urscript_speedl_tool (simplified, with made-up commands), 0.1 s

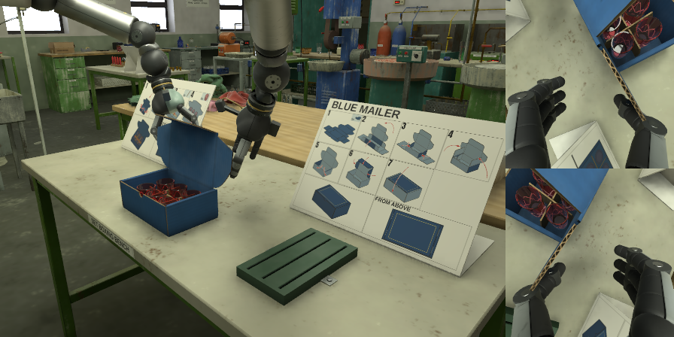R -32 300 909, -30 90 32, 24 -25 94, 75, tips 0 -48 145, 23 45 147, 0 45 147, -23 45 147. L -209 303 1097, 30 90 -31, -95 25 -20, 75, tips 0 47 145, 23 -45 147, 0 -46 147, -23 -45 147. Base. Camera 1220, 0 33 94, 100 1 0

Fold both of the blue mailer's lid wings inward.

right: speedl(in_tool([0.038, -0.063, -0.002, 0.22, -0.35, -0.02]), a=5)
right: rq_move(102)
right: set_thumb([0.000, 0.000, 0.000])
right: set_index([0.000, 0.000, 0.000])
right: set_middle([0.000, 0.000, 0.000])
right: set_ring([0.000, 0.000, 0.000])
left: speedl(in_tool([0.009, 0.025, 0.000, -0.08, -0.15, 0.00]), a=5)
left: rq_move(102)
left: set_thumb([0.000, 0.000, 0.000])
left: set_index([0.000, 0.000, 0.000])
left: set_middle([0.000, 0.000, 0.000])
left: set_ring([0.000, 0.000, 0.000])
set_base([0.000, 0.000, 0.00])
